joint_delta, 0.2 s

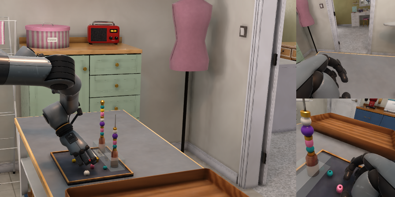R joints 87 31 -104 90 -120 88 -1, 530 -80 33, 42 7 -90, 8 -100 -4, 11, tips 17 27 107, 26 66 109, 6 44 74, -13 40 67. L joints 48 111 -72 138 32 -34 122, 530 294 213, 26 -42 -87, -86 -51 -1, 10, tips 17 -28 107, 26 -64 109, 6 -44 75, -13 -40 66. Torso joints 709. Base. Camera 78 -1494 640, 42 88 -23, 90 -43 4

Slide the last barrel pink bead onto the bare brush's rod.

R489493495479492487493501t500500500i500500500m500500500r500500500 L500500500500500500500501t500500500i499500500m500500500r500500500 B500500500
